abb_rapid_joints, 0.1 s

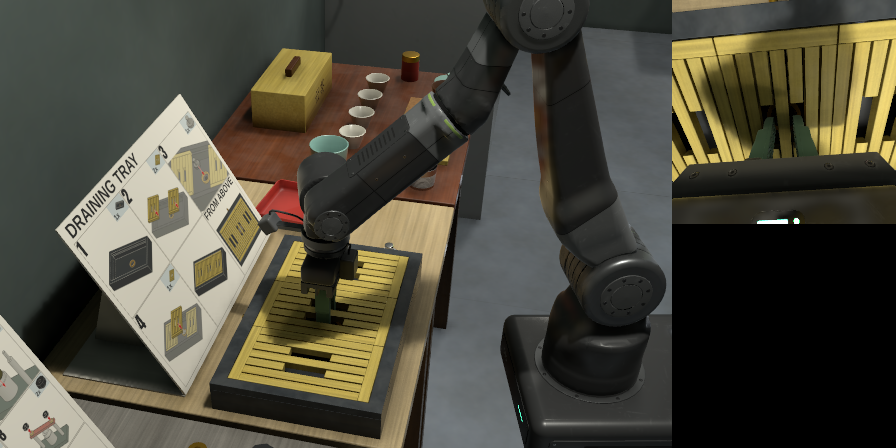R joints -5 29 103 0 48 18, 466 -34 51, 0 -1 -100, -23 -97 1, 22. Torso joints 373. Camera 460 941 864, -1 -83 -56, -100 1 0
MoveAbsJ [-4.6,29.3,102.6,-0.4,48.1,18.5], vmax, fine, tool0;
g_MoveTo 22.0;
Set_torso [372.5];

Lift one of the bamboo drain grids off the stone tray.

g_MoveTo 0.0;
